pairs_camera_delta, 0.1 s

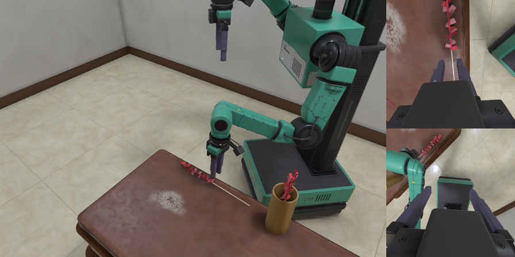R 92 -257 908, 3 78 63, -10 -62 78, 80. L 82 161 986, -3 82 57, 63 -43 65, 25. Camera 812, -3 -78 -62

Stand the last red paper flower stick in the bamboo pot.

R: position x=+0 y=+0 z=+0 rotation rx=-0.1 ry=+0.0 rz=+0.0 | L: position x=+0 y=+1 z=+0 rotation rx=+0.0 ry=+0.4 rz=-0.2
